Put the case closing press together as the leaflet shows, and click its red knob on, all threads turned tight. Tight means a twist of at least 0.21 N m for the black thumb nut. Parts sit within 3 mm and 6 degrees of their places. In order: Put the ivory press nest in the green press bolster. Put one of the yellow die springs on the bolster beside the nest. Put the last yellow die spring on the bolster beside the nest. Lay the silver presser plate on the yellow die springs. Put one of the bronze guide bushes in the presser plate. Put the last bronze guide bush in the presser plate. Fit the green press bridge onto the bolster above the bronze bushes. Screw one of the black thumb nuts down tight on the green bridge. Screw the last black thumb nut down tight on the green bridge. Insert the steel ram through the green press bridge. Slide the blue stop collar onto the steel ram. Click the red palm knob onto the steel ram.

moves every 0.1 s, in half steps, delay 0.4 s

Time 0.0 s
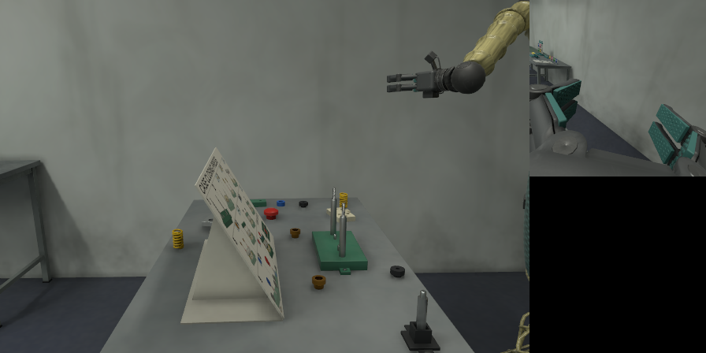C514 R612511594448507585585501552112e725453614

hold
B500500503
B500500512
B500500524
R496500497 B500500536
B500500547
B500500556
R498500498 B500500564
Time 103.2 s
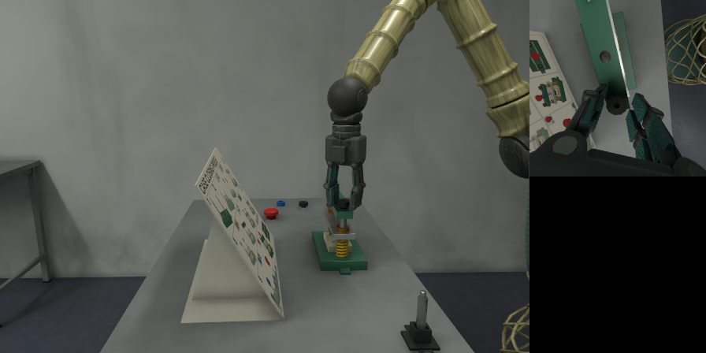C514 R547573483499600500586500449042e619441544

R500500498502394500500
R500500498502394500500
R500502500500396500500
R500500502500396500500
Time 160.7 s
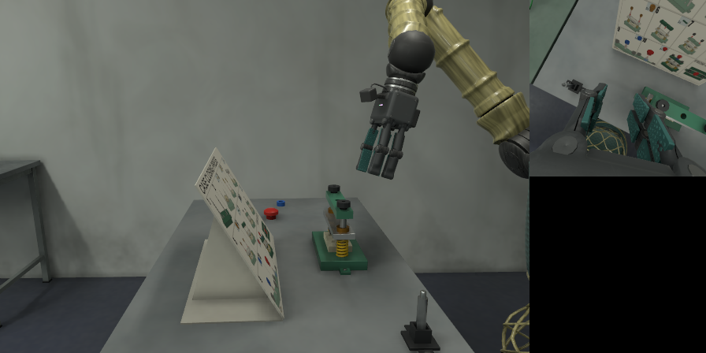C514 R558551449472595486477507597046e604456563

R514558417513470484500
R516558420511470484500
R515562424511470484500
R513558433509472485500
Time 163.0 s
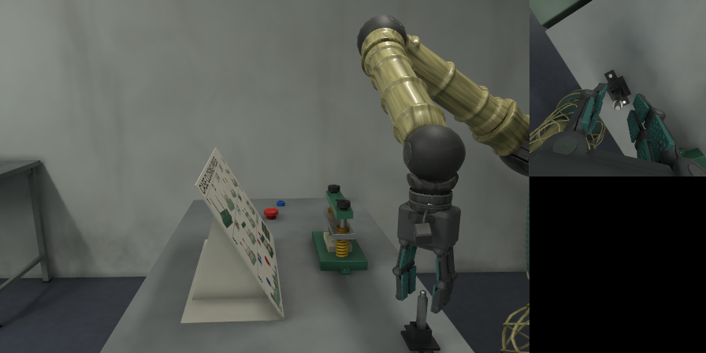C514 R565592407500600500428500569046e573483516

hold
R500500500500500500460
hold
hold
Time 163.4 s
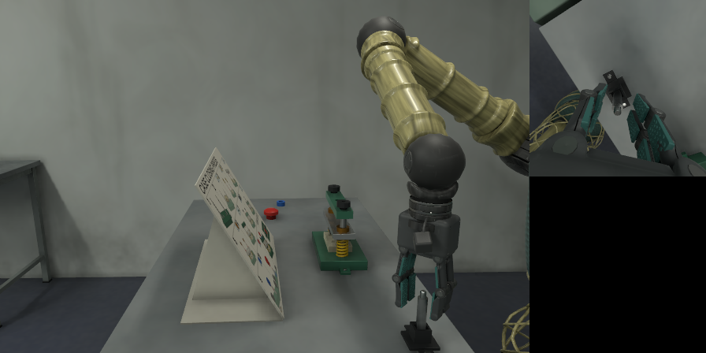C514 R565595407499600500428499569045e572484515

hold
hold
hold
R500474500
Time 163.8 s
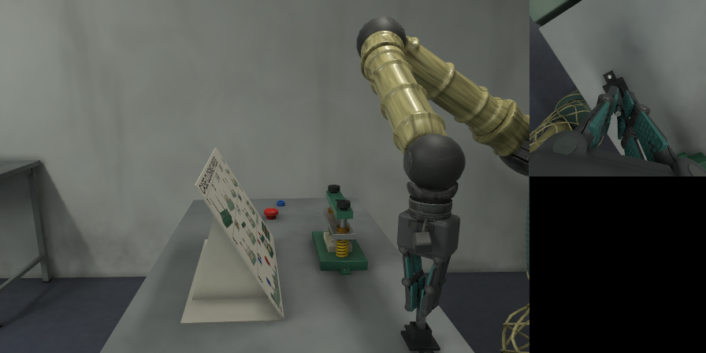C514 R565595407499600500428499569011e572484515

R500446500
R500418502
R500404508500502500500
R498398522500506498500
R495398538500512498500
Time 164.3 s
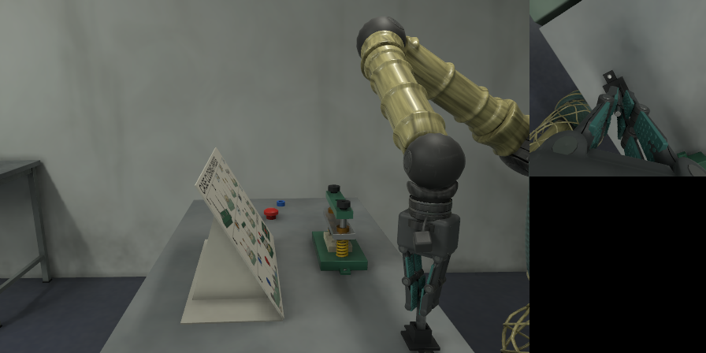C514 R565593407499600500428499569011e573484515

R493408554500516500500
R491420567500516500500
R490434582500516500500
R488446591500518498500
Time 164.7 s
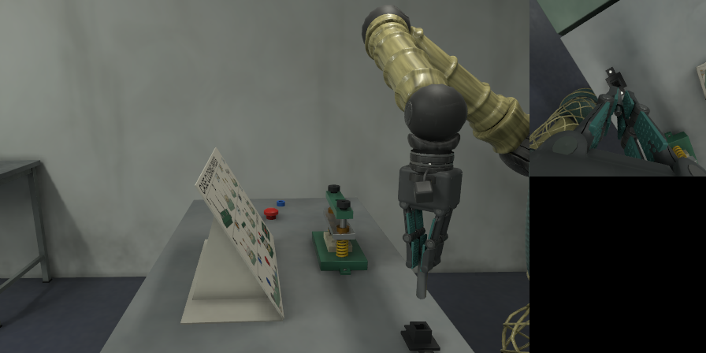C514 R565573409499600500429499571011e578476522

R486456599502518498500
R486466601502518500500
R486474603502518500500
R485480605502518500500
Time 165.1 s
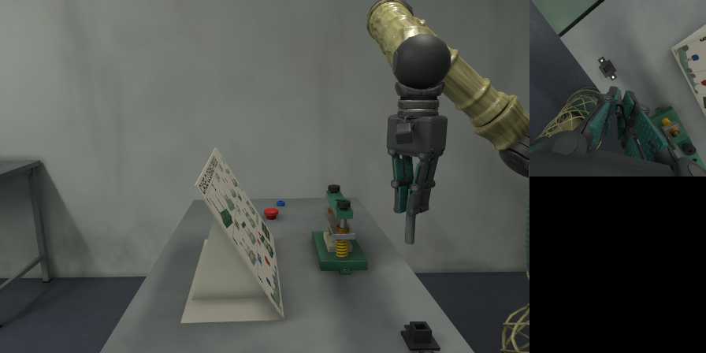C514 R563554426499600499440500580011e586467544

R485488607500518498500
R487494607500516498500
R485500607502516500500
R485504605502518500500
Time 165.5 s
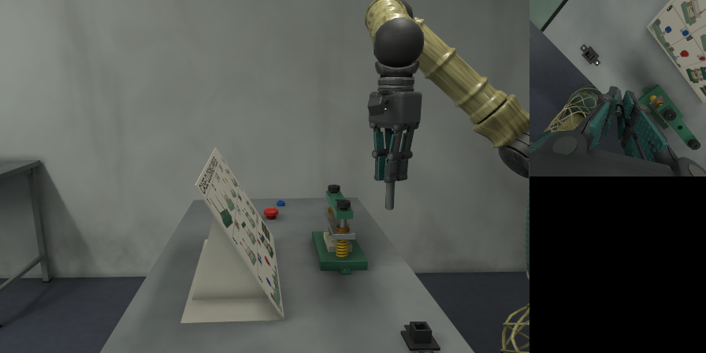C514 R560548445499600499449500586011e591466559

R485508605502518500500
R487514607502518500500
R486520601502516500500
R488524591502516500500
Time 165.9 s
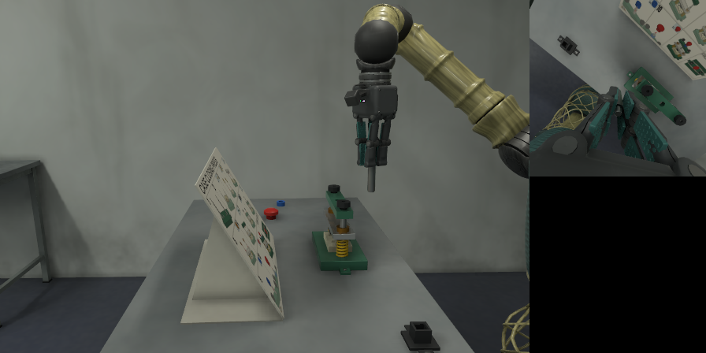C514 R557546469500600499461501592011e599468580

R491526567502512500500
R494524542502508500500
R496514518
hold
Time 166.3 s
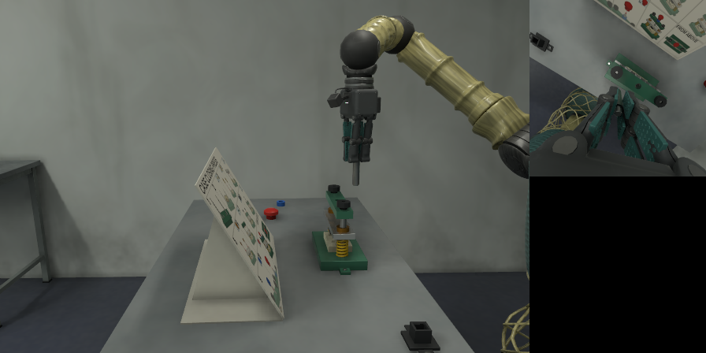C514 R554549494499600499475501597011e609475602

hold
hold
hold
R484504497
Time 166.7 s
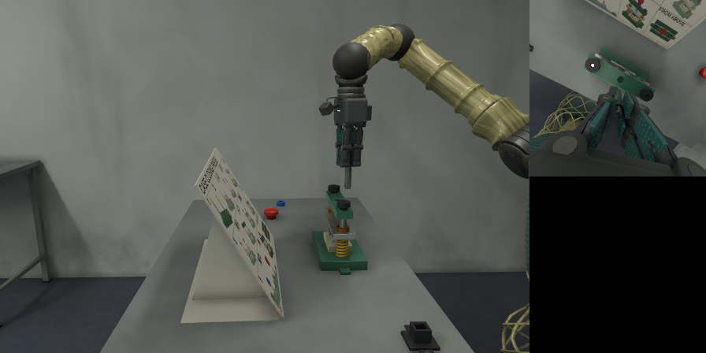C514 R552553502499600500480500598011e610478606

R471510494
R469522494
R479530494500500500500
R490526498
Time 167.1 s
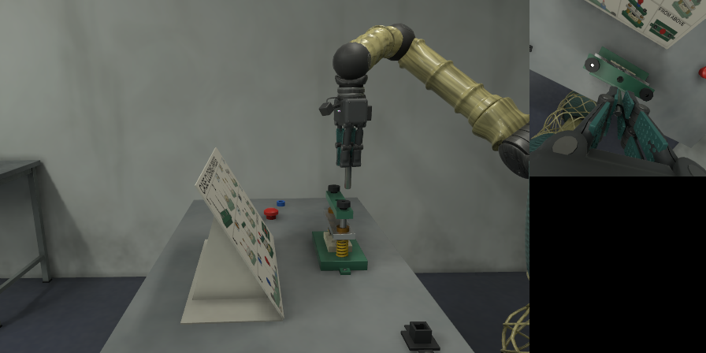C514 R552553502499600500480500598011e610478606

R498516500
R502508500
R500506498
R500508498
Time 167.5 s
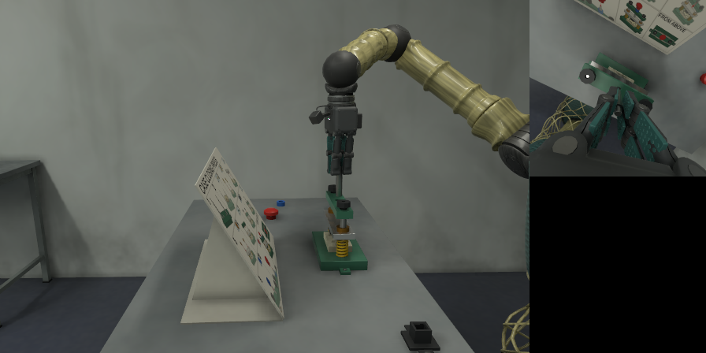C514 R547559501500600500480500598011e606479603

R500508498
R500504500
hold
hold
